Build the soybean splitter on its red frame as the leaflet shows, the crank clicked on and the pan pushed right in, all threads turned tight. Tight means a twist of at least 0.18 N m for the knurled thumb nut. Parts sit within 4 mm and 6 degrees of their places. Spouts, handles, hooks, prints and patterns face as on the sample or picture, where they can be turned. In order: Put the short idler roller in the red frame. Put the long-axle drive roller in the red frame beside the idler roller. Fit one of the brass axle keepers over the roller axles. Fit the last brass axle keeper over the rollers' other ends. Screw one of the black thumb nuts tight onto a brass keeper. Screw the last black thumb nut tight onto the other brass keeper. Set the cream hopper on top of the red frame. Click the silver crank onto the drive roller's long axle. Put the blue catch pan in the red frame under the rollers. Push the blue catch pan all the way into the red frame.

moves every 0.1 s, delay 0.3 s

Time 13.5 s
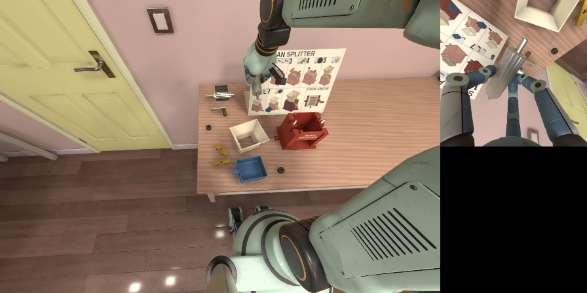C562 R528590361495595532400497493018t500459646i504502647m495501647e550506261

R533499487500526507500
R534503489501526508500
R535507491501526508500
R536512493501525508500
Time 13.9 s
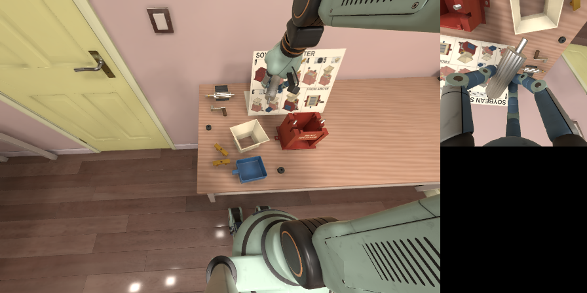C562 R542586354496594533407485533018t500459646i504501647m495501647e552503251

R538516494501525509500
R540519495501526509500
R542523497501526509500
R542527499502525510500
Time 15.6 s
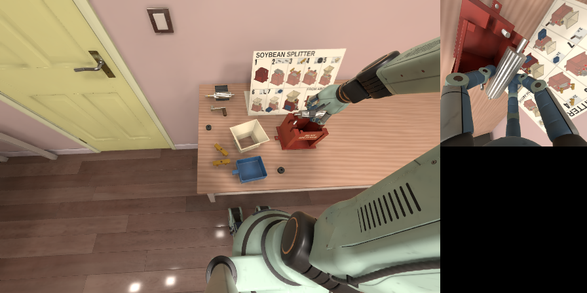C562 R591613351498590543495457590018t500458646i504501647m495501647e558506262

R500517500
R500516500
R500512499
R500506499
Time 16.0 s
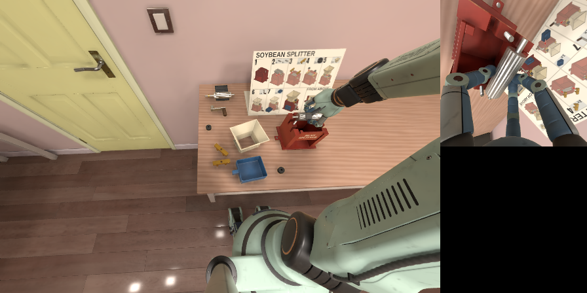C562 R591618351499590543494457590018t500458646i504501647m495501647e559507265

R500502500
R500500500
hold
Rt500506498i480490484m520490485
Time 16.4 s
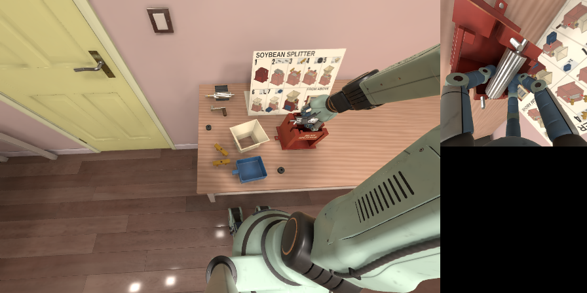C562 R591624351499590543494457590018t500458646i504501647m495501647e561508268

R500500500t500476499i501502499m500502499
Rt500472499
Rt500473498i500503499
R500500499t500493500
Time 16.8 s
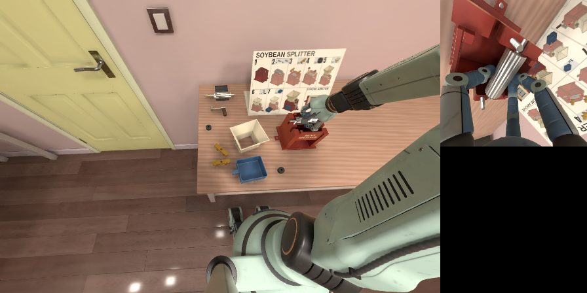C562 R591624351499590543494457590020t500456646i505501647m495501647e561508268

Rt500503500i498503499m502503499
Rt500511500i496505499m503505499
Rt500517499i497503499m502503499
Rt500518497i498501499m502501499
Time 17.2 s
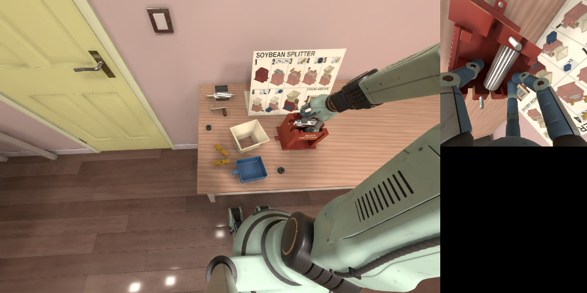C563 R591624351500591542494458590035t500437646i507501646m493501646e561508268

Rt500506499i499499499m501499499
Rt500494501
Rt500489502
Rt500491502m502500500
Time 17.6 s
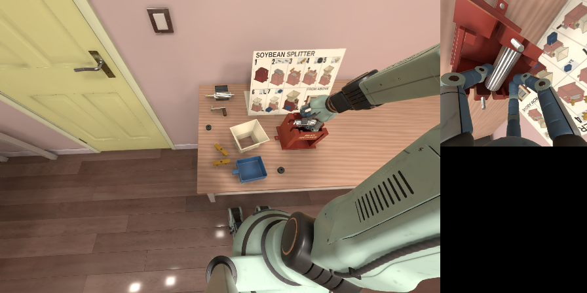C562 R591624351499591542494458590024t500456645i506504646m493504646e561508268

R500499500
R500494497t500498500
R499487494
R496479492499498499500
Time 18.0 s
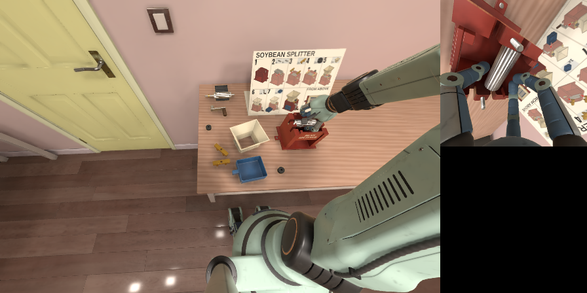C562 R591624351499590543494457590031t500445647i507503646m493503646e561508268

R491475492499493497500i498500500
R479477498498484493500
R468482505497475489500
R462486511496471487500
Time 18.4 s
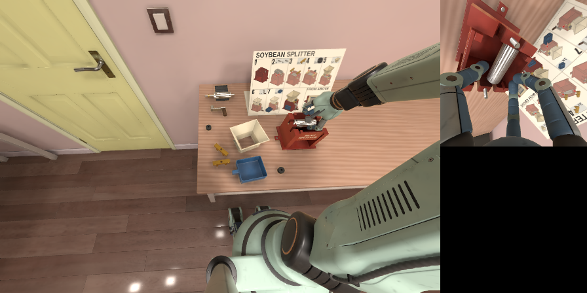C562 R590617349500591542491458590031t500444646i507503646m493503646e558506263

R460489513496469487500
R460489513496468487500
R461490513497468488500
R461490515497468490500
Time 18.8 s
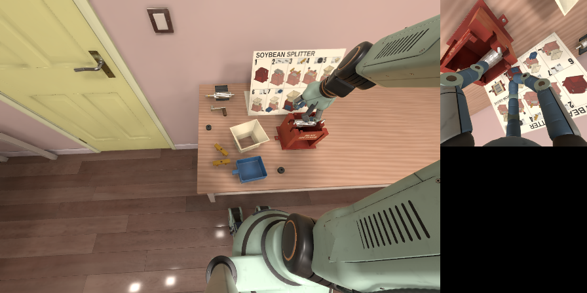C562 R576609351500593538451467581032t500444646i507504646m493504646e554505257

R461489517498467490500
R463489517499468490500
R464489518500467491500
R465488520502467491500
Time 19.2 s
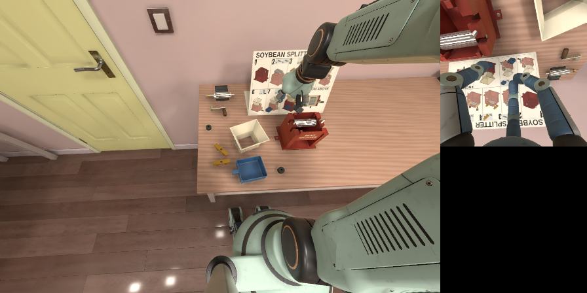C562 R558605357500594533414483548032t500444646i507504646m493504646e553505259

R466490521502467491500
R467496522501467491500
R469503525500467491500
R471511526498468491500
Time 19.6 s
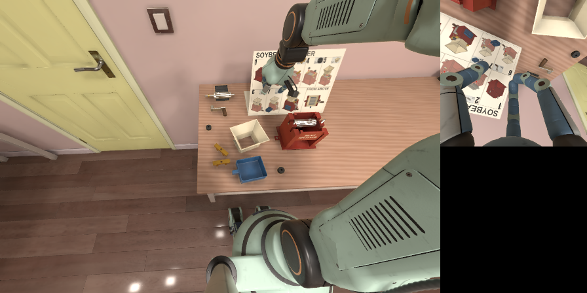C562 R542600365497594533400497500032t500444646i507504646m493504646e552506263

R471517526497468490500
R472521527496468490500
R473524528494468491500
R473527528493467492500
